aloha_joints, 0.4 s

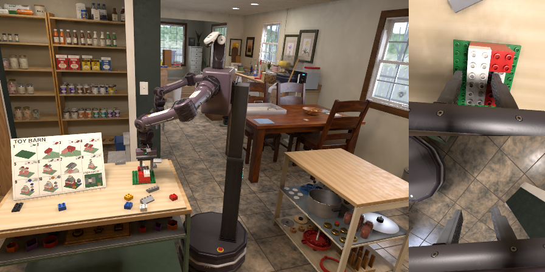R joints 80 39 -100 85 -73 -6 63, 509 -203 123, 0 0 -100, 96 -30 0, 44. L joints 28 78 -53 102 -67 -15 43, 366 412 83, 0 0 -100, 90 44 0, 44. Torso joints 887. Base. Camera -188 1721 789, 16 -93 -33, -98 -19 5
[0.483, 1.368, -0.924, 1.787, -1.177, -0.270, 0.751, 0.40, 1.404, 0.678, -1.752, 1.484, -1.272, -0.107, 1.103, 0.40, 0.887, 0.000, 0.000, 0.000]

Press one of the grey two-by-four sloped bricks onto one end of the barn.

[0.403, 1.573, -0.932, 1.768, -1.046, -0.101, 0.813, 0.74, 1.404, 0.677, -1.753, 1.483, -1.272, -0.107, 1.103, 0.40, 0.887, 0.000, 0.000, 0.000]
